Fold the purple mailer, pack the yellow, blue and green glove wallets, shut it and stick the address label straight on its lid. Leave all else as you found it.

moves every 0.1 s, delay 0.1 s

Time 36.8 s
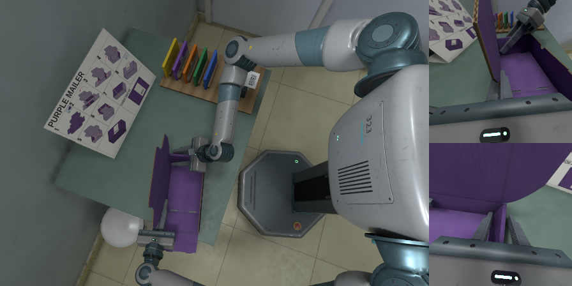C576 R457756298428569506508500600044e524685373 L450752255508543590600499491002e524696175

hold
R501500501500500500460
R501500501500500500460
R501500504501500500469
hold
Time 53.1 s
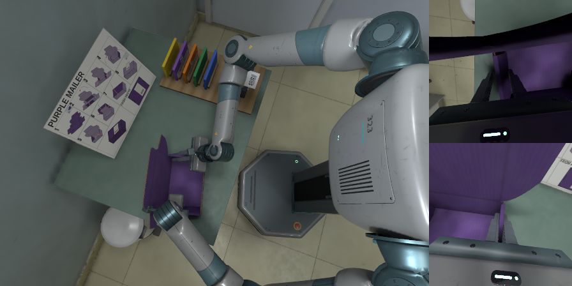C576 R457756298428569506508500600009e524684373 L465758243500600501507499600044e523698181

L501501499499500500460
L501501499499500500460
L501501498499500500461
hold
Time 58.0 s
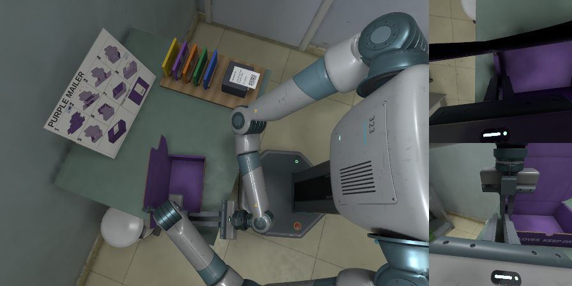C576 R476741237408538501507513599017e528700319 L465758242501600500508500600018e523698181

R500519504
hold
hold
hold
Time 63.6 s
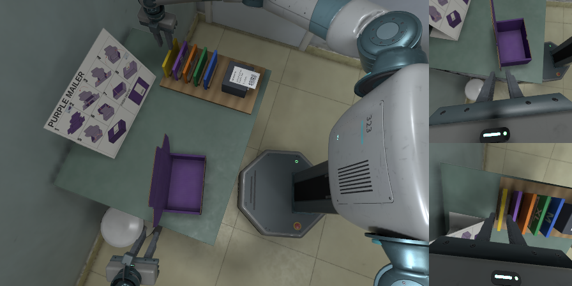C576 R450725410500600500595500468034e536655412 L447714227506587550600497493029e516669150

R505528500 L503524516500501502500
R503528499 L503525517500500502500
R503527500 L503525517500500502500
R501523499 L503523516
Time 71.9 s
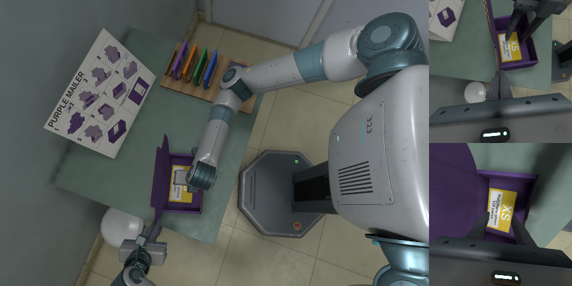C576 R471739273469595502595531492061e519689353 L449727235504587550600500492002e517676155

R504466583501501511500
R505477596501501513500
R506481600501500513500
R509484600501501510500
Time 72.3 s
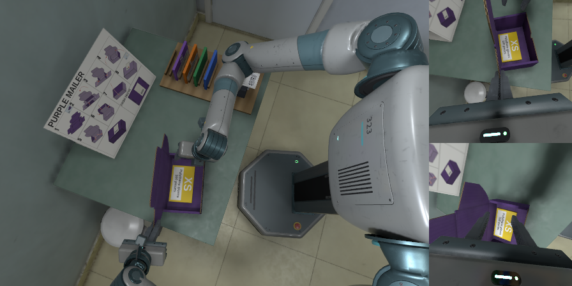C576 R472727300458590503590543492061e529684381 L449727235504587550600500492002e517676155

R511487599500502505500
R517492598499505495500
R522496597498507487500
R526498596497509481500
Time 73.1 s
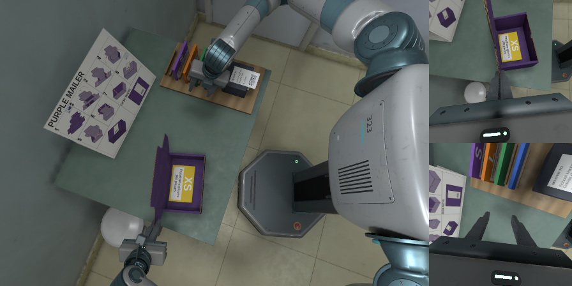C576 R487724366478597504595522477061e563655426 L449727236504587550600500492002e517676155

R527499590497509480500
R520499564498507486500
R511498533
hold
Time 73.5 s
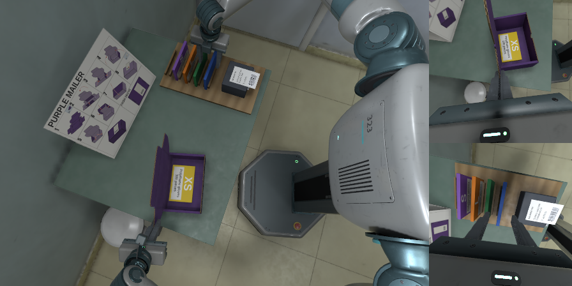C576 R496724393499600500595501468061e572645432 L449727236504587550600500492002e517676155

R501499500500500499500
R501499499
hold
hold
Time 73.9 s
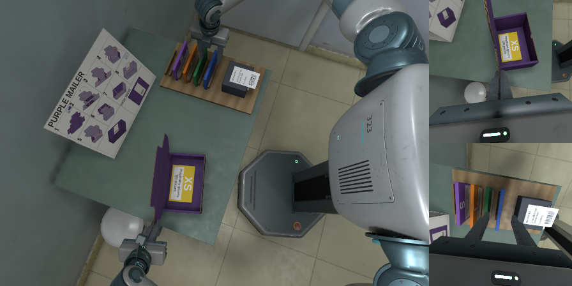C576 R496724394500600499594500467061e572645432 L449727236504587550600500492002e517676155

R500510499501500500472
R499520499
R499528498
R500529499
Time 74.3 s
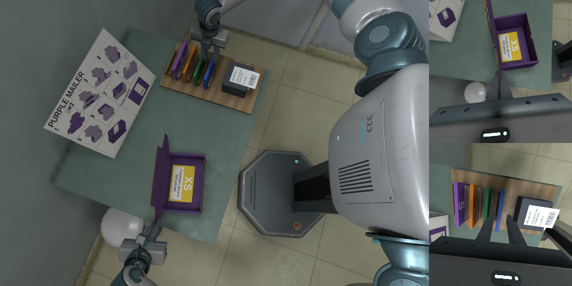C576 R496728394501600500594500467033e571647431 L449727236504587550600500492002e517676155

R501528499
R501525500
R501517499
hold
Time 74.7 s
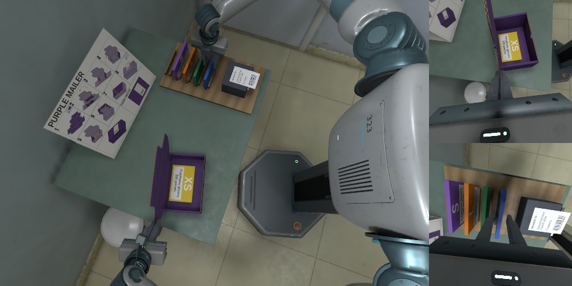C576 R496737394501600500594499467033e571651430 L449727236504587550600500492002e517676155

hold
hold
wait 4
R501498498
hold
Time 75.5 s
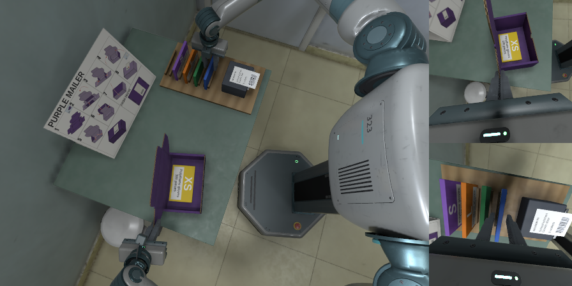C576 R496739394500600500594500467033e571652429 L449727236504587550600500492002e517676155

hold
hold
hold
R501499500500500500476
hold
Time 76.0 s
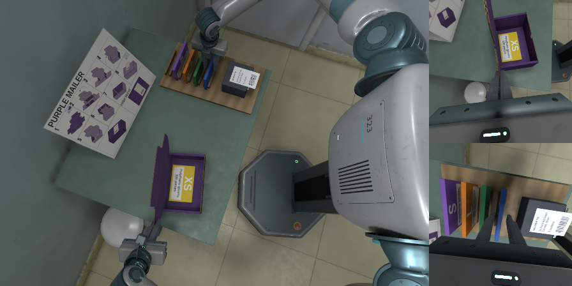C576 R496739394500600500594500467025e571652429 L449727236504587550600500492002e517676155

hold
hold
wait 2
R501490499e497494501
R501473498
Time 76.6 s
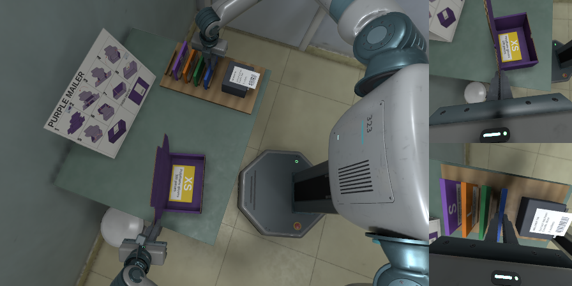C576 R496738394500600500594500467011e571651430 L449727236504587550600500492002e517676155

R500455487500499501500
R500445469500499502500
R499452446501496505500
R498468426502492511500
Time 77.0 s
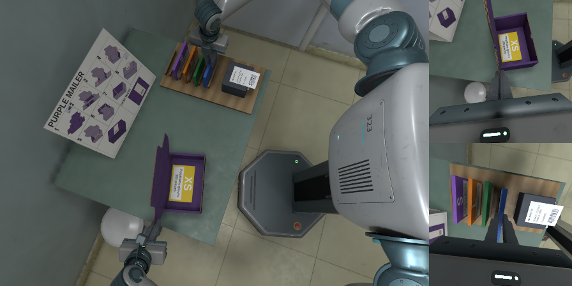C576 R495723386498600501595502468011e569647430 L449727236504587550600500492002e517676155

R497486413503488515500
R497496406503486518500
R496500404503486519500
R495500404502487518500
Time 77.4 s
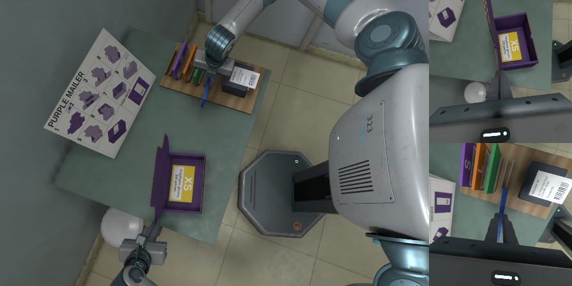C576 R493720356479598504596522483011e557658422 L449727236504587550600500492002e517676155

R492500404501490516500
R488499405501493513500
R485499405500497510500
R482499406500499508500
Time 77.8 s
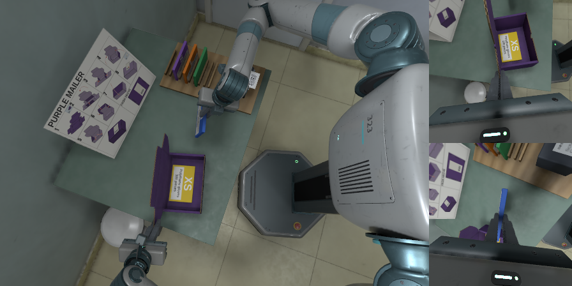C576 R488720324463593503592537493011e539675401 L449727236504587550600500492002e517676155

R482500406500500507500
R482500407500499507500
R482500408500499507500
R481501411500500507500e468509415
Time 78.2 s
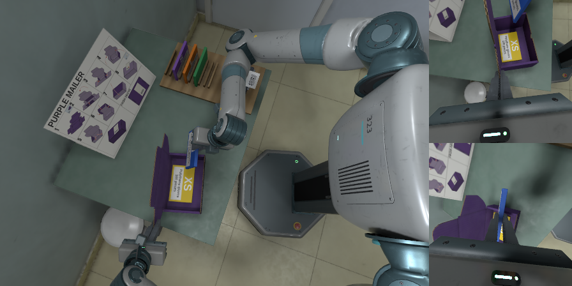C576 R480721293456589504589545494011e523685371 L449727235504587550600500492002e517676155

R479509425500500506500
R476522447
R475534471499499503500
R475540489
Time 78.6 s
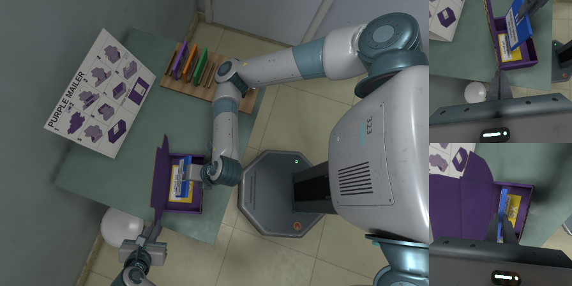C576 R472727271451587505587549494011e517687351 L449727235504587550600500492002e517676155

R478539500
R481534503499500500500
R486525504
hold
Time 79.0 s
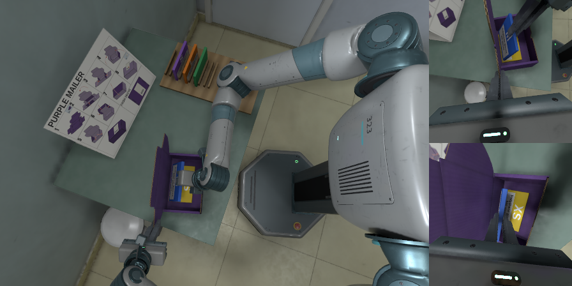C576 R465739271450587504587550494011e519689350 L449727235504587550600500492002e517676155

hold
hold
hold
hold
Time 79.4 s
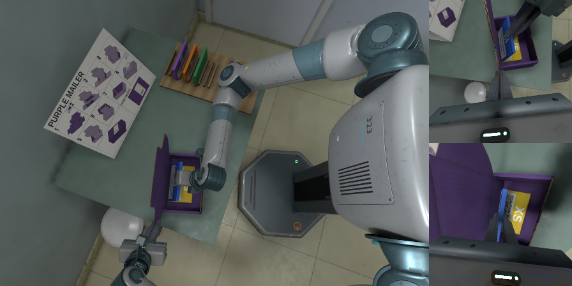C576 R464740271450587504587550494011e519689351 L449727235504587550600500492002e517676155

hold
R501499501
R501500502
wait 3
R500500501500500499540
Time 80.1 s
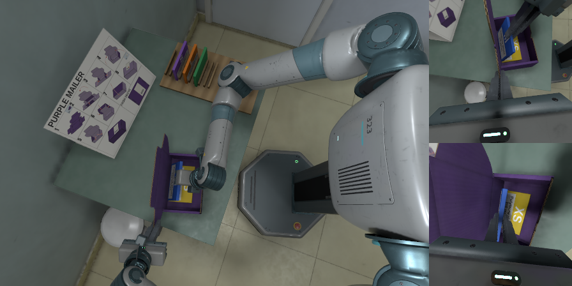C576 R464740272450587503587550494011e519690351 L449727235504587550600500492002e517676155

R498501501500500498540
R497502501500500498540
R498503501500500497511
R503509501500500495500
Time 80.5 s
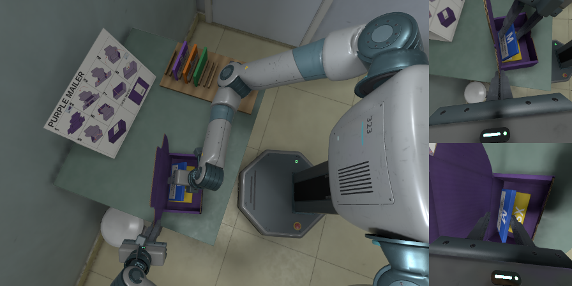C576 R463741272453588504588547494061e519689351 L449727235504587550600500492002e517676155

R508515501500500492500
R512521501499500490500
R512523500499500490500
R511524500499500490500
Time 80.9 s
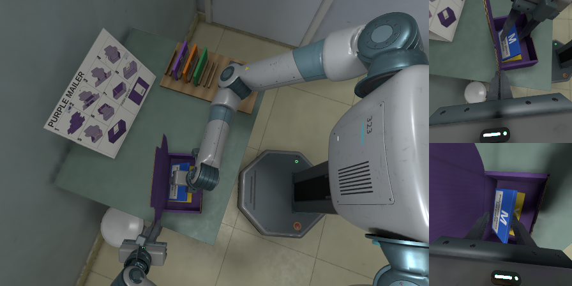C576 R466747272462592503592538493061e520690350 L449727235504587550600500492002e517676155

R510523500500500490500
R510516500500500493500
R510503500
R509471503
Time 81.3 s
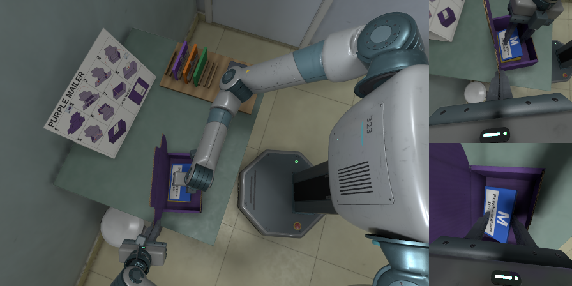C576 R469754271471596503595530493061e521692349 L449727235504587550600500492002e517676155

R507441509
R505429526500500503500
R504438546500500506500e492478545
R504457571501500509500
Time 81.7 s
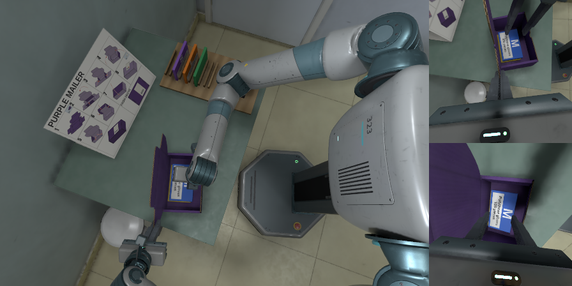C576 R471734278468595502594532493061e518686356 L449727235504587550600500492002e517676155

R504471587501500511500
R504479596501500513500
R505482599501501513500
R506485599500502509500
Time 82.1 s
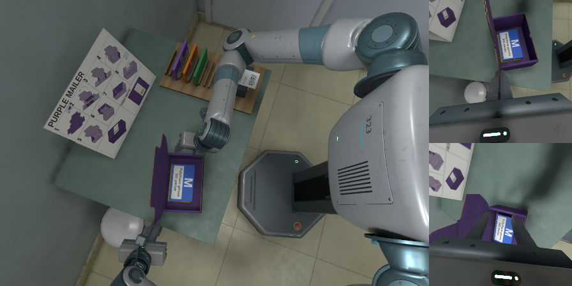C576 R472726308455589503589545494061e528681385 L449727235504587550600500492002e517676155

R508488598500503502500
R509493598499506494500
R511497597498508486500
R512500598497509481500
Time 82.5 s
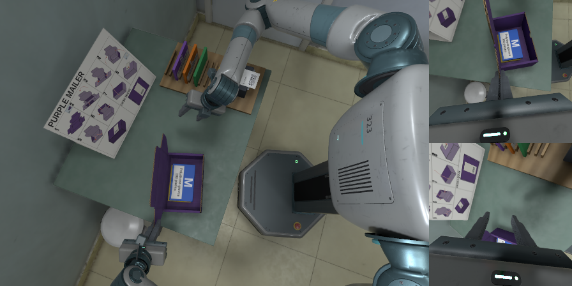C576 R476723341458591504590543488061e546668411 L449727235504587550600500492002e517676155

R513499597496510479500
R513499597496510479500
R513499597496510479500
R513500597497510479500e522465522
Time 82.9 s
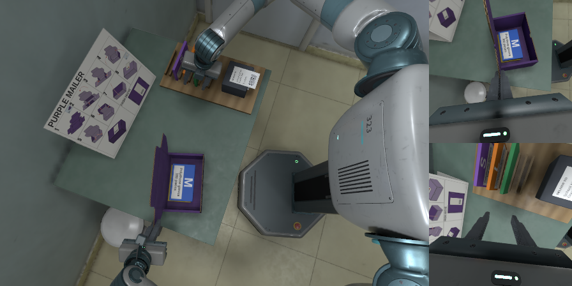C576 R481724373481598503595519476061e559653426 L449727236504587550600500492002e517676155

R513499591497509480500
R510499564498507486500
R506499533
R503499509
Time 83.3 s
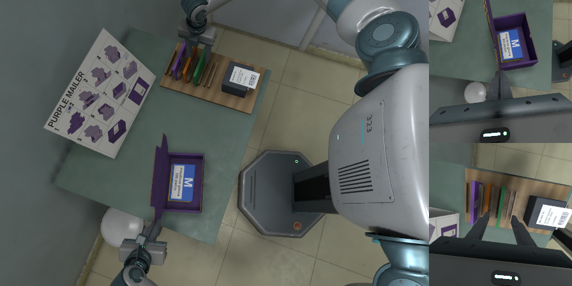C576 R485724398500600499595500467061e564645430 L449727236504587550600500492002e517676155

hold
hold
R501499499
hold
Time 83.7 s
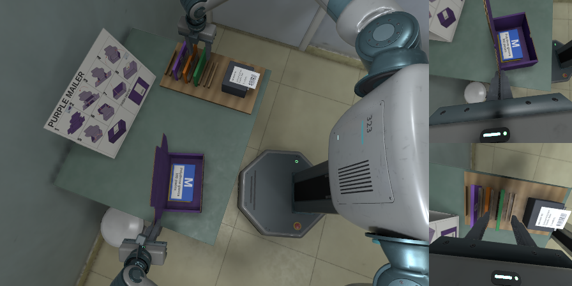C576 R485724398500600500594500467061e564645430 L449727236504587550600500492002e517676155

hold
R500499498
hold
hold
hold
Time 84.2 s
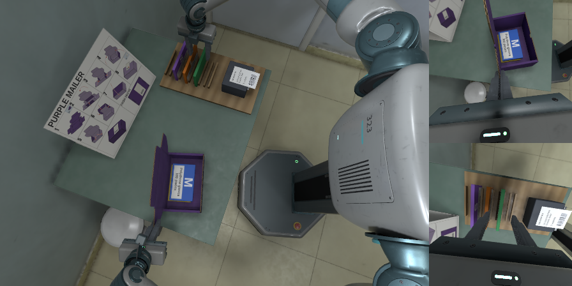C576 R485724398500600500594500467061e564645429 L449727236504587550600500492002e517676155

R501509499500500500472
R500520499
R500528499
R500529499500499500500
R501528499
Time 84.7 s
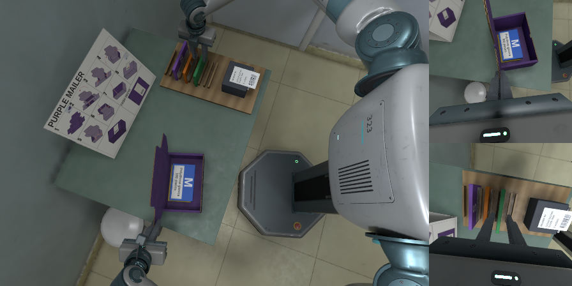C576 R484731398500600500594500467033e563649428 L449727236504587550600500492002e517676155

R501525499
R501517499
hold
hold
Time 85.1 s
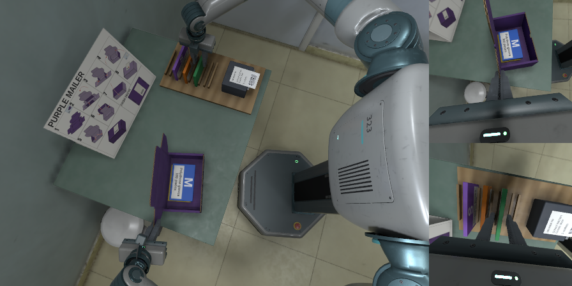C576 R484739398500600500595500468033e562652427 L449727236504587550600500492002e517676155

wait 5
R501498500
hold
hold
R501498499500500500476
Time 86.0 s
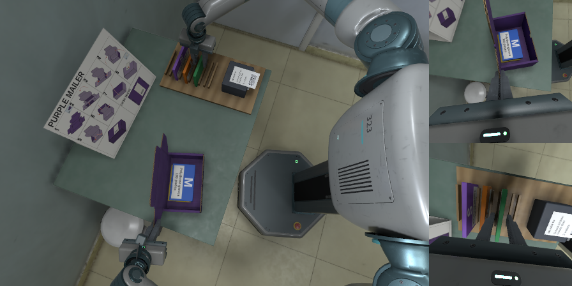C576 R484739398500600500595500468033e562652427 L449727236504587550600500492002e517676155

hold
R501499499
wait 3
R501489499
R501473498
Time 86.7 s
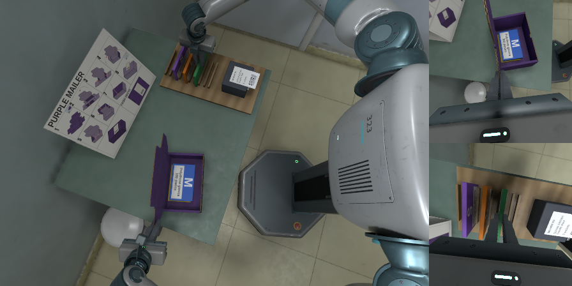C576 R484739398500600500595500468011e562651427 L449727236504587550600500492002e517676155

R501456487500500501500
R501446470500499502500
R500452447501496505500
R499468428502492510500
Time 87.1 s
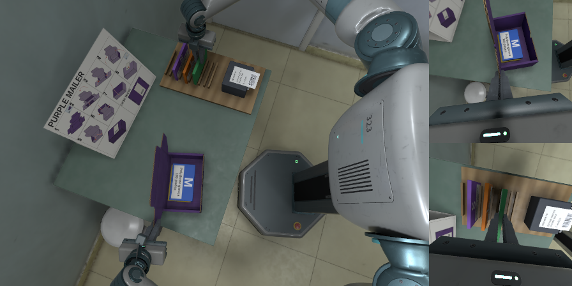C576 R484725392499600500595501468011e561647428 L449727236504587550600500492002e517676155

R499485415503488514500
R500495408502486517500
R500499406502486518500
R499500405502486518500e463535464
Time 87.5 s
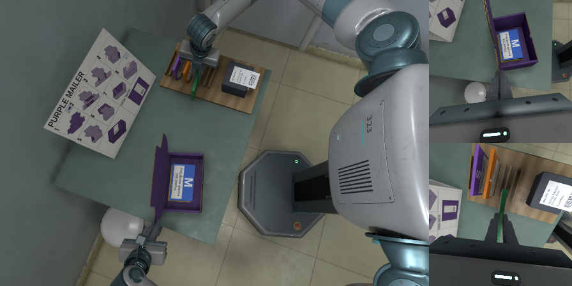C576 R483720365482598503597518482011e553655422 L449727236504587550600500492002e517676155

R498500405502488516500
R495499405501492513500
R494499405500495510500
R493499405499498508500
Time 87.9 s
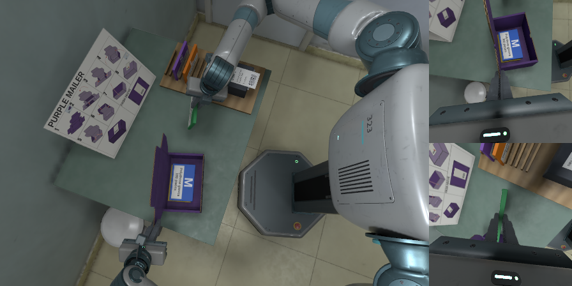C576 R480720333465594503593535494011e537668405 L449727236504587550600500492002e517676155

R493499406499499507500
R492499406500500507500
R492500407500500507500
R492499407500500507500
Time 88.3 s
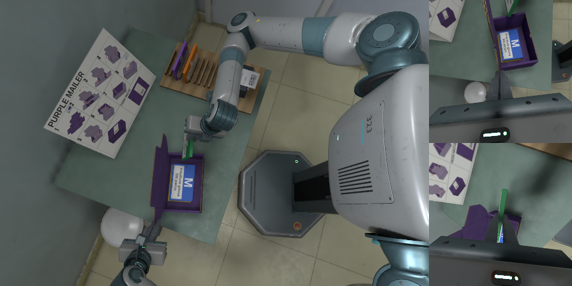C576 R476720301457590502590543496011e521679377 L449727236504587550600500492002e517676155

R490505418500500507500
R486515435
R482527459499500504500
R479534481499499502500
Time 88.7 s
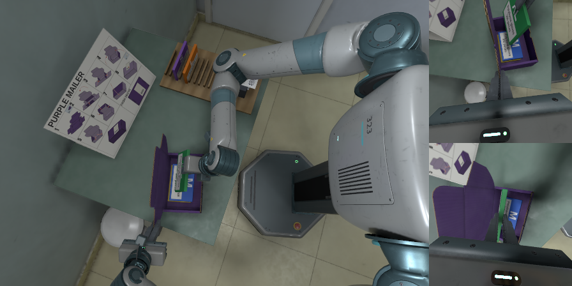C576 R472723275451587503587549496011e515684353 L449727235504587550600500492002e517676155

R479536495
R481532502
R487524503
R494513503
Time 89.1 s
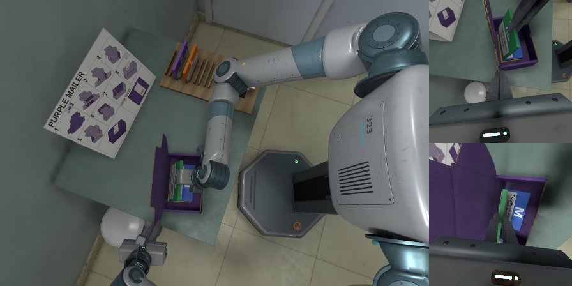C576 R464735271450587502587550496011e516686352 L449727235504587550600500492002e517676155

hold
hold
hold
hold
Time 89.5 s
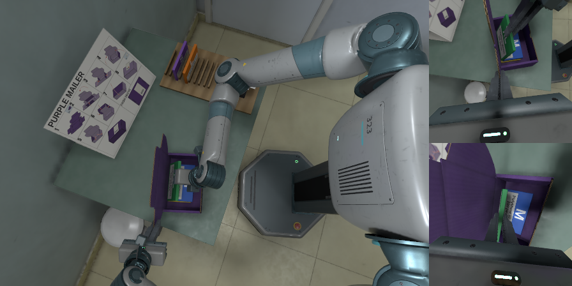C576 R463737272450587502587550496011e517686353 L449727235504587550600500492002e517676155

R500499501
R500499501500501500540
R499500501500501499540
R499501501500500498540
R498502501500500498517
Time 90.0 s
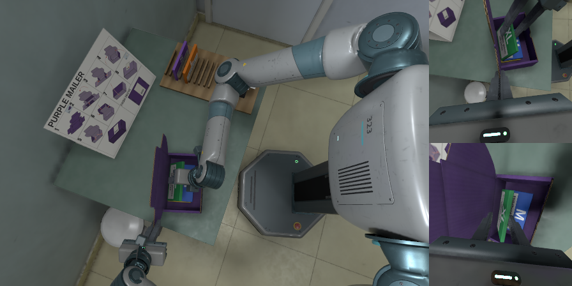C576 R463737272451587502587549496053e517686352 L449727235504587550600500492002e517676155

R498503501500500497500
R503509500500500495500e497498498
R508515500500500492500
R512521501500500490500
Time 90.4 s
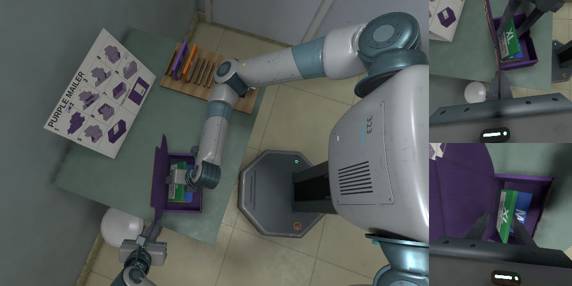C576 R463740272456590502590544496062e516686352 L449727235504587550600500492002e517676155

R512523501500500489500
R511525501499500489500
R509523501499500490500
R510516501
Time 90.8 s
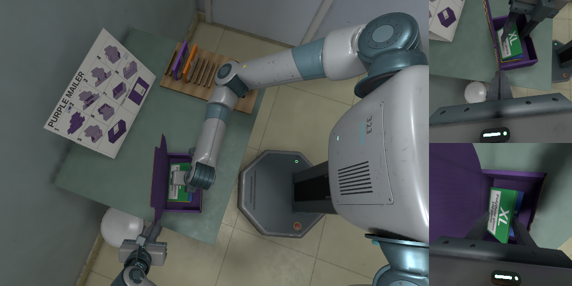C576 R467748272468595502595532495062e517688351 L449727235504587550600500492002e517676155

R511503501500500497500
R511473501
R508445504499500499500
R505431518494499497500
